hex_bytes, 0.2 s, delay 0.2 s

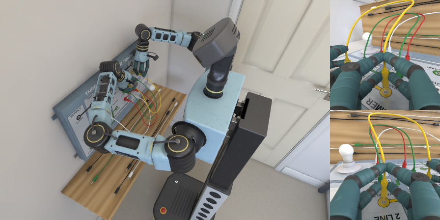R -98 672 886, -7 98 -16, -40 -18 -90, 0, tips 18 -4 131, 19 7 131, -19 10 131, -19 -13 132. L -146 686 795, 27 83 49, -41 56 -72, 0, tips 19 3 132, 19 -7 132, -19 -11 130, -19 12 130. Base. Camera 1016, 3 74 68, 100 -5 0

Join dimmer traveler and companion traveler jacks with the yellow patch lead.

7ED80880081A77A7EBFF98008008008008008008008008008008008007E97F97EF80178C802FFF800800800800800800800800800800800800800800800
